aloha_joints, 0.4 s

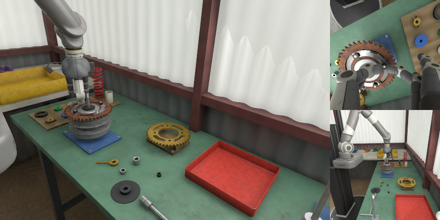R joints -54 20 -25 124 1 45 -63, 425 225 884, 0 0 -100, 31 95 0, 6, tips 0 -17 158, 30 96 176, 0 13 160, -30 94 176. Torso joints 705. Base. Camera 140 -581 1243, 61 66 -44, 75 -66 5
[-0.937, 0.344, -0.430, 2.166, 0.020, 0.787, -1.107, 0.04, 0.000, -0.017, 0.158, 0.030, 0.096, 0.176, 0.000, 0.013, 0.160, -0.030, 0.094, 0.176, 0.705, 0.000, 0.000, 0.000]

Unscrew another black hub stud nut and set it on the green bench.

[-0.945, 0.346, -0.438, 2.166, 0.026, 0.785, -1.072, 0.06, 0.000, -0.019, 0.158, 0.030, 0.095, 0.177, 0.000, 0.015, 0.160, -0.030, 0.095, 0.176, 0.705, 0.000, 0.000, 0.000]
